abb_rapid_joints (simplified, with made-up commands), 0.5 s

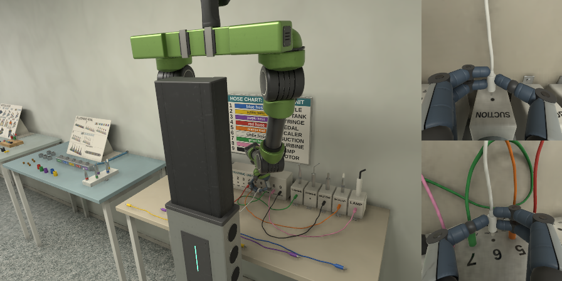R joints -38 18 64 -22 -101 -58, 452 54 48, -8 19 -98, -7 98 19, 7, tips 0 -12 128, 12 10 131, -12 13 131. L joints 6 -1 87 -41 -79 -96, 453 336 45, 0 1 -100, 8 100 1, 7, tips 0 12 129, 12 -11 130, -12 -12 131. Torso joints 828. Base. Camera -837 -573 866, 77 54 -33, 55 -83 -8
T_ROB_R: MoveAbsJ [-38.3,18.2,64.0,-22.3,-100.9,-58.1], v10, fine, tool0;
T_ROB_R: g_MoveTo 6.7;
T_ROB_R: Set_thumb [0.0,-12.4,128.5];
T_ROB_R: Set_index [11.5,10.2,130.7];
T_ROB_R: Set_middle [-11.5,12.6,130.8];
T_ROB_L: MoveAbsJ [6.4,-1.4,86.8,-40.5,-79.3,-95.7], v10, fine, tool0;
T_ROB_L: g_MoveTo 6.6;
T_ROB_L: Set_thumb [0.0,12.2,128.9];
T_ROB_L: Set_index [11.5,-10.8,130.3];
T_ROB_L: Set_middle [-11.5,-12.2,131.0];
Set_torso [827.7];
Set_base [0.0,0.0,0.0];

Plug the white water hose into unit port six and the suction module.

T_ROB_R: MoveAbsJ [-38.2,18.5,63.3,-22.4,-100.4,-57.9], v10, fine, tool0;
T_ROB_R: g_MoveTo 0.0;
T_ROB_R: Set_thumb [0.0,-5.6,124.9];
T_ROB_R: Set_index [11.5,4.6,128.3];
T_ROB_R: Set_middle [-11.5,6.9,128.4];
T_ROB_L: MoveAbsJ [6.5,-1.0,86.1,-40.5,-78.9,-95.4], v10, fine, tool0;
T_ROB_L: g_MoveTo 0.0;
T_ROB_L: Set_thumb [0.0,5.7,125.7];
T_ROB_L: Set_index [11.5,-5.9,127.9];
T_ROB_L: Set_middle [-11.5,-5.8,128.1];
Set_base [0.0,0.2,0.0];
